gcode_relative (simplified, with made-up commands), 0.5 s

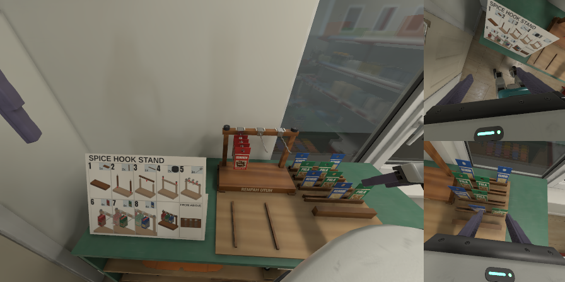R 149 -720 954, 41 -26 -87, -54 -84 -1, 67. L 414 151 1279, 0 0 -100, 0 -100 0, 128. Base. Head -30 36. Camera 146 -44 1386, 70 -41 -59, -50 -87 0

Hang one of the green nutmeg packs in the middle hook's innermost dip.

T1 G91 G1 X-3.8 Y-17.5 Z-22.6
